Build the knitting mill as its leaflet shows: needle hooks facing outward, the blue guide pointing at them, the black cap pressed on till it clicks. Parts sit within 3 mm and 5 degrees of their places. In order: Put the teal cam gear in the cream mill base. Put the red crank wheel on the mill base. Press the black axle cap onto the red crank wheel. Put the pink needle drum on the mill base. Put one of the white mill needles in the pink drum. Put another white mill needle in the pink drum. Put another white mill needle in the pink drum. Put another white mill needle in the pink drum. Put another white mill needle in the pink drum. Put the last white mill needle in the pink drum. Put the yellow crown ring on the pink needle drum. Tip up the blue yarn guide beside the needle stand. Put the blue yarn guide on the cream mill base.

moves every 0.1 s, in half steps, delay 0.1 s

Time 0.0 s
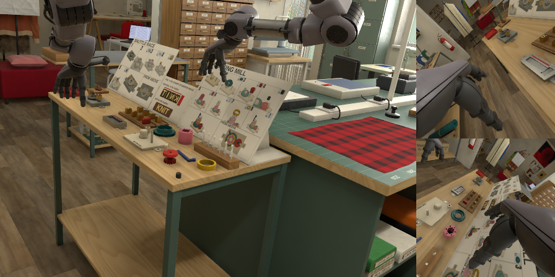C520 R511562587500600500439500579096t515488623i526605624m505606625r484606622l460602603e587508514 L395594585501600501561500421096t515512623i526395624m505394625r484394622l460398603e422511491

hold
L498500501
L494500500501500504500
L485502500504498507500
L479504500505498511500
L471504501507498515500
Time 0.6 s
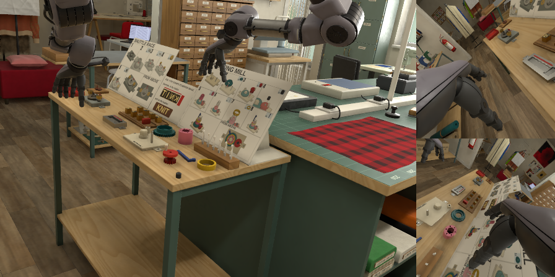C520 R511562587500600500439500579096t515488623i526605624m505606625r484606622l460602603e587508514 L393594585498600502562503421096t515512623i526395624m505394625r484394622l460398603e422511490

L465504502510500518500
L461502504513502521500
L461500504516504524500
L464498507520508523500
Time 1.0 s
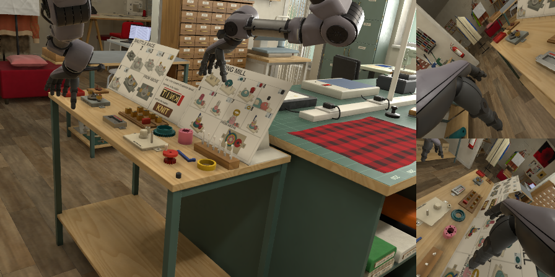C520 R511562587500600500439500579096t515488623i526605624m505606625r484606622l460602603e587508514 L385595586485598509561517422096t515512623i526395624m505394625r484394622l460398603e420511490

L469496508522514523500
L472492511521518521500
L478490511522524518500
L483484514521528514500
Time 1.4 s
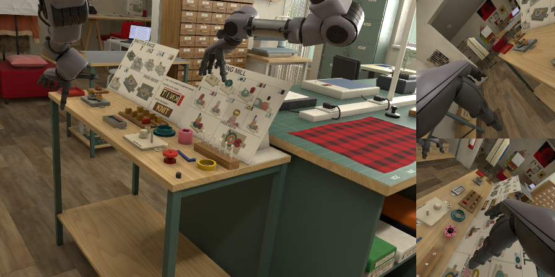C520 R511562587500600500439500579096t515488623i526605624m505606625r484606622l460602603e587508514 L378593588470592527548538421096t515512623i526395624m505394625r484394622l460398603e419512489

L490484509520532511500e495508489
L494478508520536504500e496510487
L496478501515536500500
L493476492505536496500
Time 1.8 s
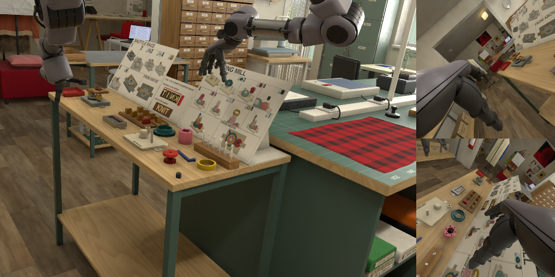C520 R511562587500600500439500579096t515488623i526605624m505606625r484606622l460602603e587508514 L375589591473583548525554420096t515512623i526395624m505394625r484394622l460398603e417513487

L492480480498534492500
L491486469489528491500
L481492458482524491500
L476496449476518491500
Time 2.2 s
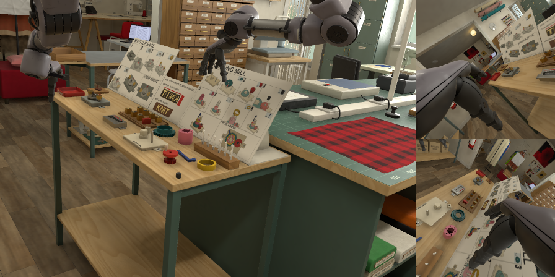C520 R511562587500600500439500579096t515488623i526605624m505606625r484606622l460602603e587508514 L374585588490585552507553415096t515512623i526395624m505394625r484394622l460398603e417517483

L472498444470510492500
L468500439467502494500
L467500441467496494500
L467498441467492496500
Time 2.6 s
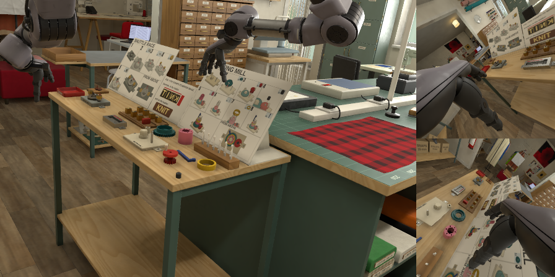C520 R511562587500600500439500579096t515488623i526605624m505606625r484606622l460602603e587508514 L369585575499594534501534406096t515512623i526395624m505394625r484394622l460398603e416519478

L466496446472488498500
L470494451477488499500
L476494462481490500500
L481496472485492500500
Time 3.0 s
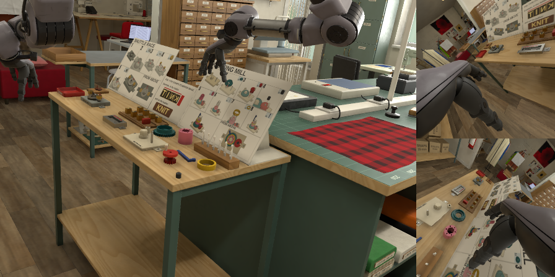C520 R511562587500600500439500579096t515488623i526605624m505606625r484606622l460602603e587508514 L362584562500599513509513401096t515512623i526395624m505394625r484394622l460398603e415521475

L489498485490494501500
L496498493
hold
hold
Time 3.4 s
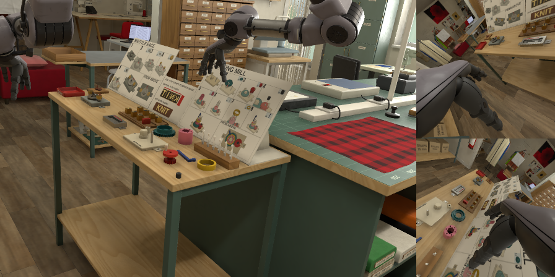C520 R511562587500600500439500579096t515488623i526605624m505606625r484606622l460602603e587508514 L359584557499600505513505401096t515512623i526395624m505394625r484394622l460398603e415522474

R496496501
R491492505502502499500 L500500500
R481486508504502499500
R476480510504502499500
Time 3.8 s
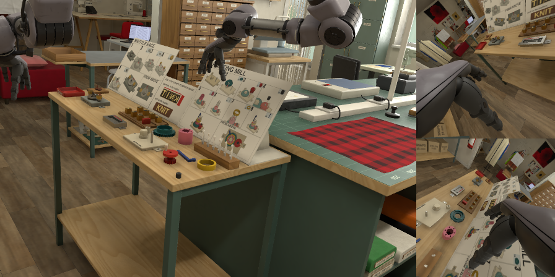C520 R510561588500600501440499580096t515488623i526605624m505606625r484606622l460602603e586509513 L359584557499600505513505401096t515512623i526395624m505394625r484394622l460398603e415522474

R468474512503502497500
R462468512503504497500
R455462510504504499500
R454456508504502499500
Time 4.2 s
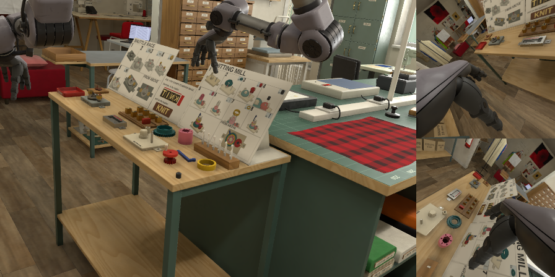C520 R502555590502600503442498581096t515488623i526605624m505606625r484606622l460602603e575519512 L359584557499600505513505401096t515512623i526395624m505394625r484394622l460398603e415522474

R451450505
R448448501500502500500
R449446497
R450446495498498501500
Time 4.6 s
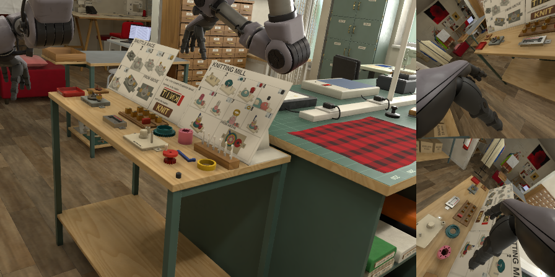C520 R491544591502600505443497582096t515488623i526605624m505606625r484606622l460602603e555529512 L359584557499600505513505401096t515512623i526395624m505394625r484394622l460398603e415522474

R453446491496496501500
R457450488496496501500
R462456487497498503500
R471464488497498503500
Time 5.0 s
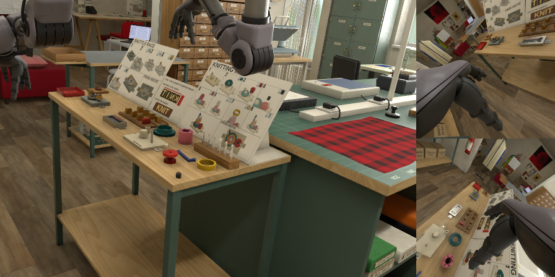C520 R481533589500600503441498581096t515488623i526605624m505606625r484606622l460602603e532534515 L359584557499600505513505401096t515512623i526395624m505394625r484394622l460398603e415522474

R481474491496496501500
R487484493
R493492498
R497498499
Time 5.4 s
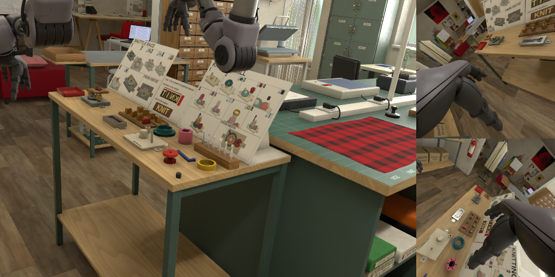C520 R477528587499600501439499580096t515488623i526605624m505606625r484606622l460602603e521534516 L359584557499600505513505401096t515512623i526395624m505394625r484394622l460398603e415522474

hold
hold
hold
B500501497
B499502493
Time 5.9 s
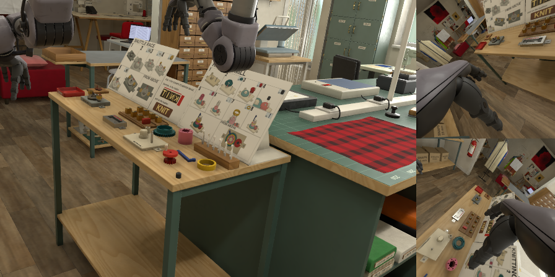C520 R477527587499600501439499580096t515488623i526605624m505606625r484606622l460602603e520534516 L359584557499600505513505401096t515512623i526395624m505394625r484394622l460398603e415522474

B498504487
B497506482
B497508476
B496509471
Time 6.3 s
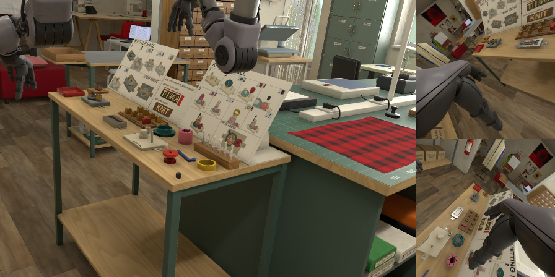C520 R482527585499600501443499582096t515488623i526605624m505606625r484606622l460602603e522534513 L363584561500600505509505401096t515512623i526395624m505394625r484394622l460398603e415522475

B496511467
B495513463
B494514457
B494515452
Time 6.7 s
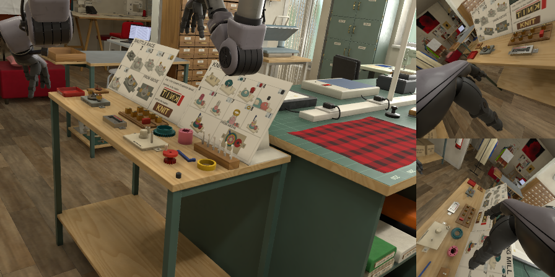C520 R492527581499600501452499588096t515488623i526605624m505606625r484606622l460602603e524534505 L371584569500600505498505400096t515512623i526395624m505394625r484394622l460398603e414522478

B494517448
B493519444
B492520439
B492520437
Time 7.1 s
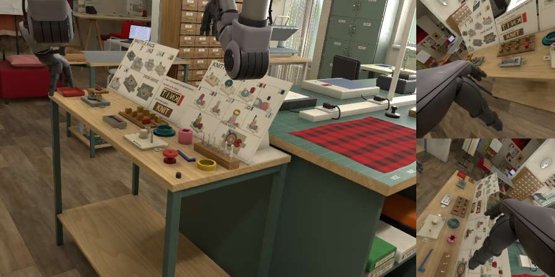C520 R508527571499600501467499594096t515488623i526605624m505606625r484606622l460602603e527534492 L386584580501600505482505402096t515512623i526395624m505394625r484394622l460398603e414522483

B492522434
B492524429
B491524427
B491525423
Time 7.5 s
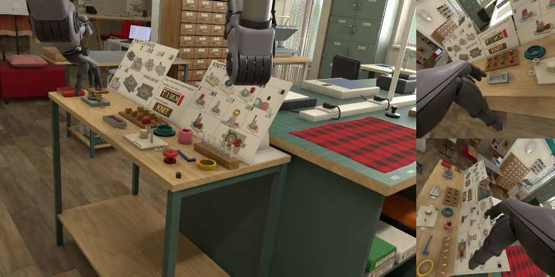C520 R524528556499600501487499599096t515488623i526605624m505606625r484606622l460602603e527534475 L407584589502600505462505408096t515512623i526395624m505394625r484394622l460398603e414522488

B491525422
B491526421
B490527418
R500500500 B490528417
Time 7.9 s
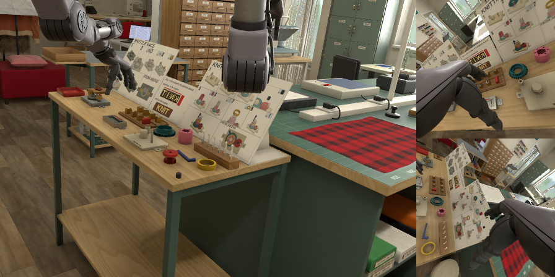C520 R540527535500600501511499599096t515488623i526605624m505606625r484606622l460602603e523534456 L434584595503600504441505420096t515512623i526395624m505394625r484394622l460398603e416522495

B490528415
B490528415
B490528414
B490529413
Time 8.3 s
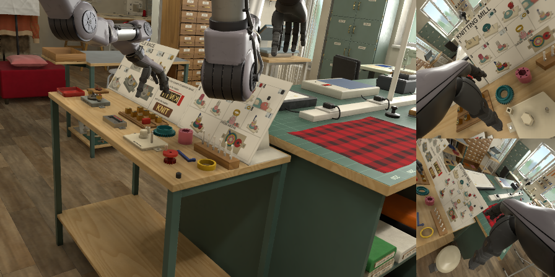C520 R550527508500600501537499593096t515488623i526605624m505606625r484606622l460602603e513534436 L463584594504600503422505437096t515512623i526395624m505394625r484394622l460398603e420522502

B490528415
B490528415
B490528416
B490528416
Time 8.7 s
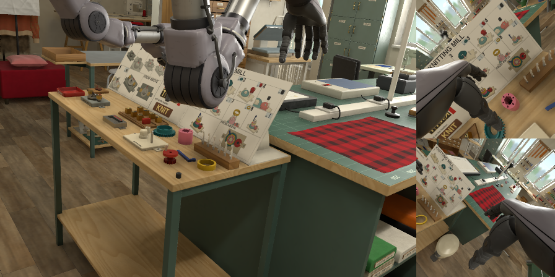C520 R552527480500600501559499580096t515488623i526605624m505606625r484606622l460602603e499534420 L490584585504600502409505460096t515512623i526395624m505394625r484394622l460398603e426522507

B491527418
B491526422
B491525424
B491525425
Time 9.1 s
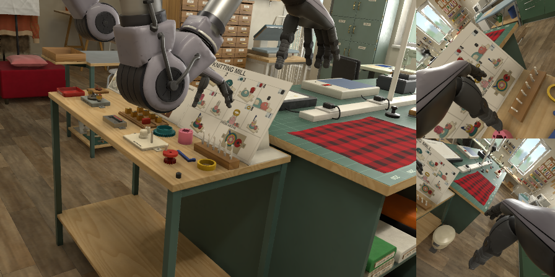C520 R548527453501600501577499564096t515488623i526605624m505606625r484606622l460602603e481534408 L514584570505600501402505483096t515512623i526395624m505394625r484394622l460398603e432522511

B491524427
B491523430
B492522433
B493520437
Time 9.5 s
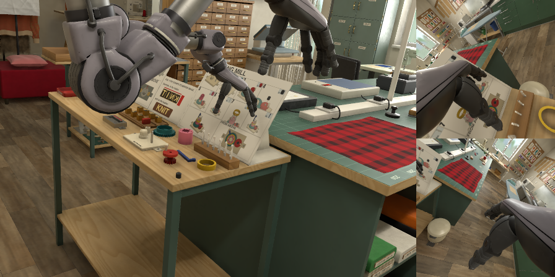C520 R539527431501600501589499545096t515488623i526605624m505606625r484606622l460602603e463534402 L531584553505600500400505505096t515512623i526395624m505394625r484394622l460398603e438522513

B493519441
B493517447
B494516451
B494515455
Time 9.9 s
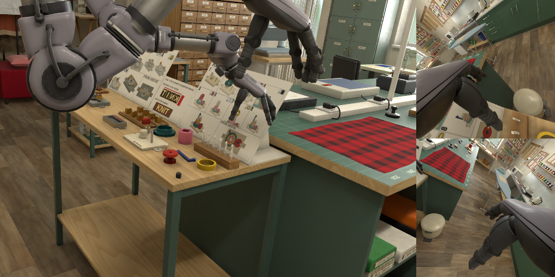C520 R528527415501600501596499529096t515488623i526605624m505606625r484606622l460602603e448534399 L542584536505600499403505522096t515512623i526395624m505394625r484394622l460398603e444522513

B495513460
B495512464
B496510468
B496509473
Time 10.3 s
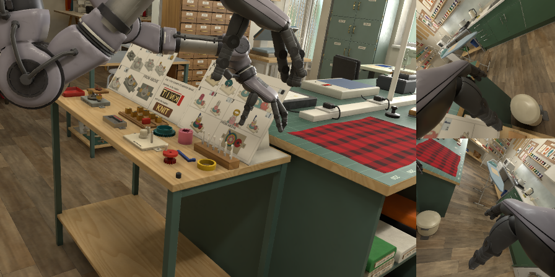C520 R520527406501600500598499517096t515488623i526605624m505606625r484606622l460602603e438534400 L548584524505600498406505534096t515512623i526395624m505394625r484394622l460398603e447522513

B497507479
B498505484
B499503489
B499502495
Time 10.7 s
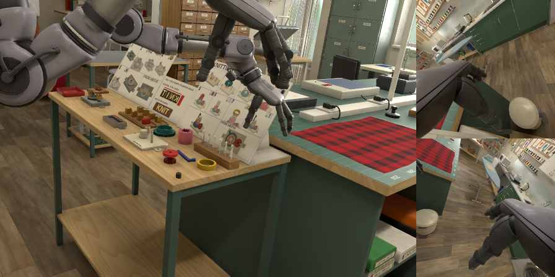C520 R515527401501600500599499511096t515488623i526605624m505606625r484606622l460602603e432534400 L550584518505600498408505539096t515512623i526395624m505394625r484394622l460398603e449522513

hold
hold
hold
hold
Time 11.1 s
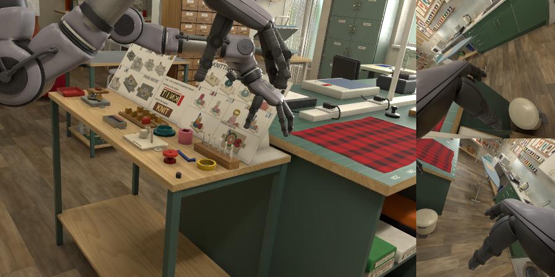C520 R514527401501600500599499511096t515488623i526605624m505606625r484606622l460602603e431534401 L550584518505600498408505540096t515512623i526395624m505394625r484394622l460398603e450522513

hold
Lm500502500
Lm500519499r501511501l501502501
Lm500544485r504542494l505524507
Li500501500m500555462r505563467l511553495
Lm500541456r503551447l512560467
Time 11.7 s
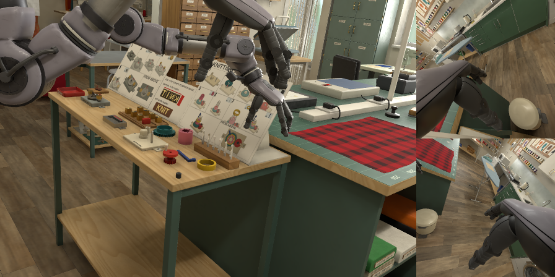C520 R514527401501600500599499511096t515488623i526605624m505606625r484606622l460602603e431534401 L550584518505600498408505540092t515512623i526395624m505416623r485410622l462405606e450522513

Lm500518469r501522457l507538454
Lr500504479l502510466
Lm500501494r500501493l499499485
Li500501501m500500495r500500495l500499494
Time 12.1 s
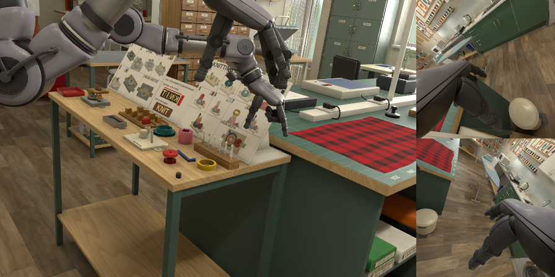C520 R514527401501600500599499511096t515488623i526605624m505606625r484606622l460602603e431534401 L550584518505600498408505540071t515512623i526396624m505456579r489460571l473463566e450522513

L487504512t500497501i499508501l500500496
L469510535500496500500t500493501i499509501
L447518558501494502500t500490501
L433522573501494502500t500494500i500505500
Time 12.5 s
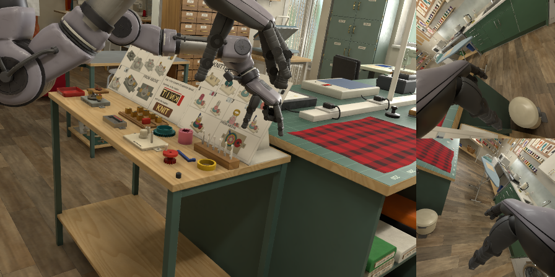C520 R515527401501600500599499511096t515488623i526605624m505606625r484606622l460602603e431534401 L547584521505600498408505539065t515509624i525403626m505456574r489460566l473462560e446524514

L423524582501492502500t500495500i500504500
L418526588499492503500i500502500
L417526591499492503500t500489501i499510501m500500499r500500498l500500499
L416526593501490502500t500498500i500501500m500500501r500499500l500501500
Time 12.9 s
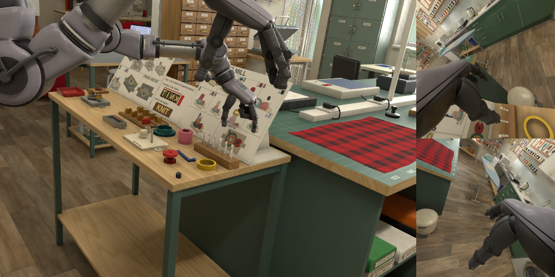C520 R514527401501600500599499511096t515488623i526605624m505606625r484606622l460602603e431534401 L530590539503600498406504534054t515501624i525408626m505456574r489460566l473462560e431530526

L412528594501490502500m500500501r500500501
L416528593500492500500r500500501
L416526595500492500500
L414526596501492502500l500499500
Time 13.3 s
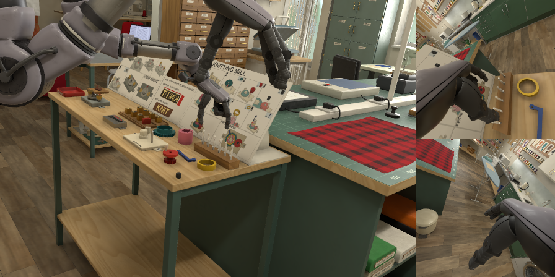C520 R514527401501600500599499511096t515488623i526605624m505606625r484606622l460602603e431534400 L512595559503600499404503527051t515498624i525409626m505456575r489460566l473463560e414530541

L415526591501492502500
L413528592501490502500
L415526591501490502500
L414526594501492502500
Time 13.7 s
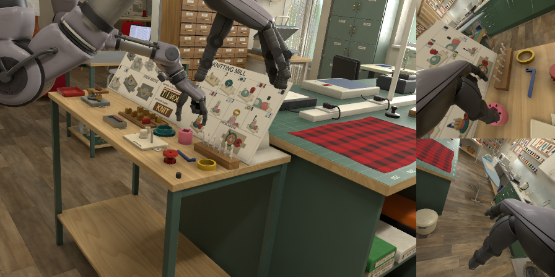C520 R514527401501600500599499511096t515488623i526605624m505606625r484606622l460602603e431534401 L494601579502600499402502521051t515499624i525409626m505456575r489460566l473462560e400524556

L417526591501492502500
L422524585501492502500
L442526562501494502500
L467532535
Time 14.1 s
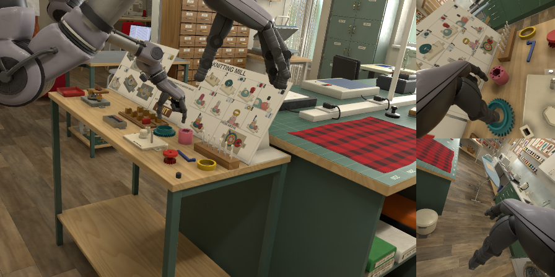C520 R514527401501600500599499511096t515488623i526605624m505606625r484606622l460602603e431534401 L476606599500600500401500515051t515499624i525409626m505456575r489460566l473462560e394516568

L487528512
L497518503
L499508503
L500504500
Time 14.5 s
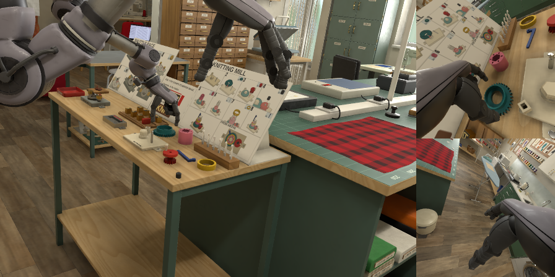C520 R514527401501600500599499511096t515488623i526605624m505606625r484606622l460602603e431534401 L471612604500600500401500513051t515499624i525409626m505456575r489460566l473462560e397516568

hold
hold
hold
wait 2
L501512497
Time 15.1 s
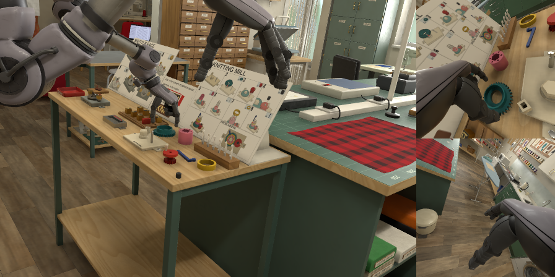C520 R514527401501600500599499511096t515488623i526605624m505606625r484606622l460602603e431534401 L471612604500600500401500513051t515499624i525409626m505456575r489460566l473462560e397516568

L505526494
L505526496
L502520499
hold
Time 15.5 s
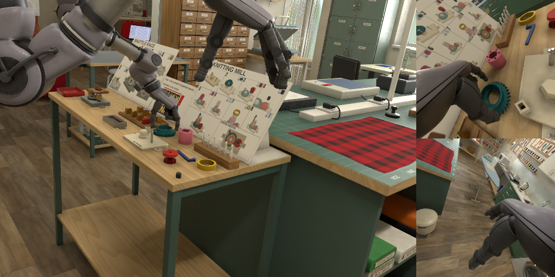C520 R515527401501600500599499511096t515488623i526605624m505606625r484606622l460602603e431534401 L472616603500600500401500513051t515499624i525409626m505456575r489460566l473462560e401518566

hold
L500500500
hold
Lt500498500i500502500
Lt500495500i500505500
Lt500495500
